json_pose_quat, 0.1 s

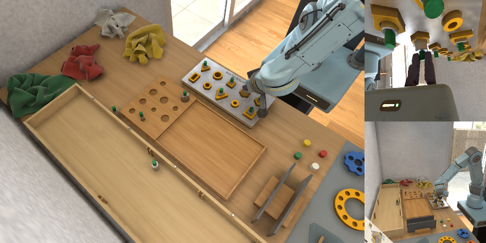R 409 -45 72, -23 -48 -85, 90 -44 0, 11. Base. Camera 918 157 737, -35 -36 -87, -68 73 -3
{"arm": {"position": [0.409, -0.045, 0.072], "rotation": [0.147, 0.814, 0.509, -0.236], "gripper": 0.011}, "base": [0.000, 0.000, 0.000]}

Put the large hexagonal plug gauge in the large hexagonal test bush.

{"arm": {"position": [0.408, -0.045, 0.063], "gripper": 0.000}}
